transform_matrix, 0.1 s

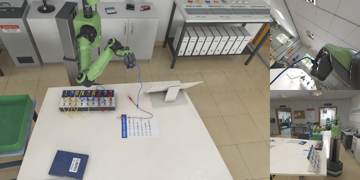R 453 -515 605, 43 -75 -50, 40 -34 85, 3, tips 18 34 107, 19 58 107, 6 45 63, -10 44 56. Base. Camera 507 -1282 1358, -2 63 -77, 99 13 8
matrix: 0.809 0.398 0.432 0.453 0.567 -0.336 -0.752 -0.515 -0.154 0.853 -0.498 0.605; gripper: 0.003; thumb: 0.018 0.034 0.107; index: 0.019 0.058 0.107; middle: 0.006 0.045 0.063; ring: -0.010 0.044 0.056
base: 0.000 0.000 0.000

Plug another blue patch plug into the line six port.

matrix: 0.804 0.355 0.476 0.455 0.584 -0.327 -0.743 -0.515 -0.108 0.876 -0.470 0.626; gripper: 0.000; thumb: 0.019 0.038 0.105; index: 0.019 0.054 0.106; ring: -0.010 0.043 0.056
